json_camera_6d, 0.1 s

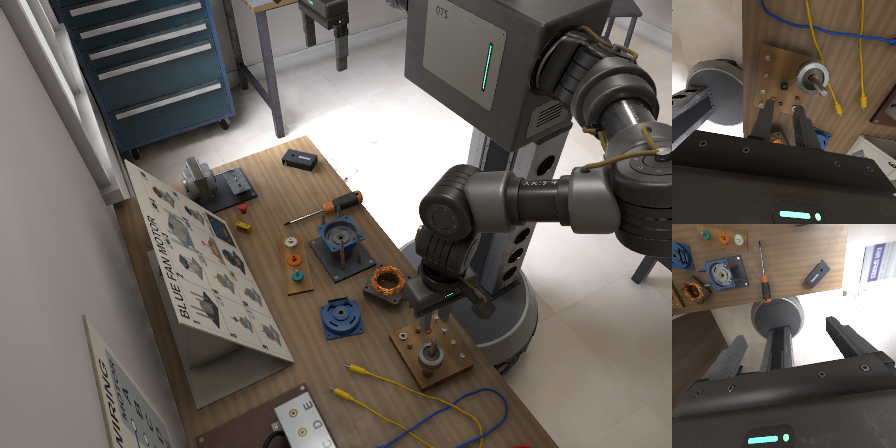R -21 -347 1025, 5 68 73, -53 -61 59, 110. L 172 166 891, 5 67 74, -91 34 -25, 28. Base. Camera 895, -5 -68 -74
{"right": {"position": [-0.021, -0.347, 1.025], "rotation": [-0.847, 0.418, -0.329, -0.530, -0.606, 0.593], "gripper": 0.110}, "left": {"position": [0.172, 0.166, 0.891], "rotation": [0.420, 0.658, -0.624, -0.906, 0.341, -0.250], "gripper": 0.028}, "base": [0.000, 0.000, 0.000]}

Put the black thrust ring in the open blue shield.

{"right": {"position": [-0.022, -0.347, 1.026], "rotation": [-0.847, 0.419, -0.328, -0.530, -0.606, 0.593], "gripper": 0.110}, "left": {"position": [0.176, 0.195, 0.915], "rotation": [0.420, 0.655, -0.628, -0.906, 0.341, -0.251], "gripper": 0.028}, "base": [0.000, 0.000, 0.000]}
